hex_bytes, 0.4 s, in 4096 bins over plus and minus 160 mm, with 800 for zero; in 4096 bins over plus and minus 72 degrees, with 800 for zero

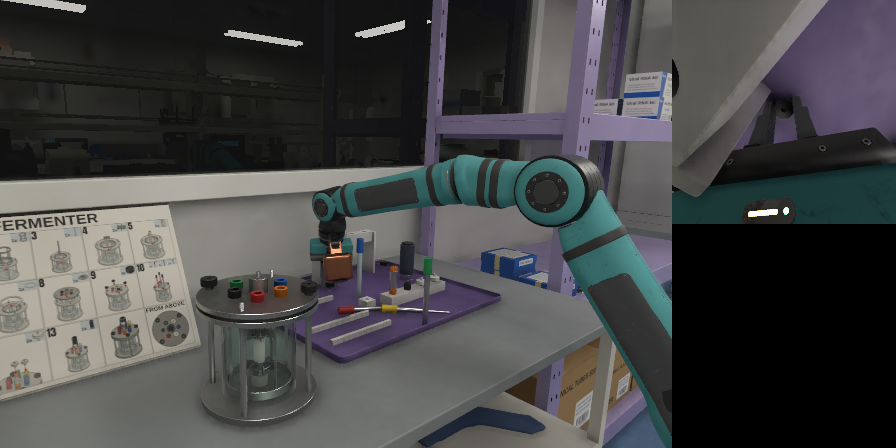R -10 389 1204, -2 98 17, 99 0 11, 24. Base. Camera 1212, 0 19 98, 100 -2 0

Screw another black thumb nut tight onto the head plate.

7AF7E076E800800800FEE800800800
